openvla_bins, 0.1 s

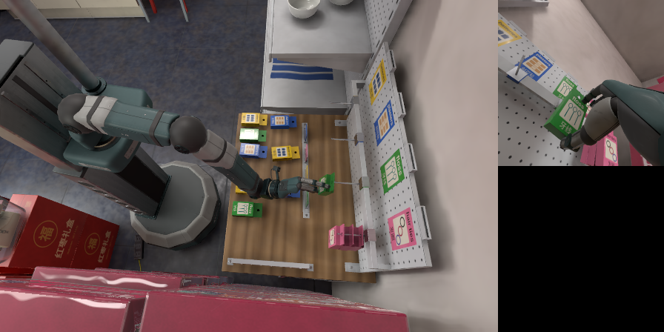R 233 72 827, 99 17 -4, 1 -25 -97, 52, tips 15 0 125, 15 91 126, 6 45 64. Base. Camera 981, -7 -41 -91

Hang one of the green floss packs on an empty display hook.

131 128 129 128 128 128 98 128 128 128 128 128 128 128 128 128 128 128 128
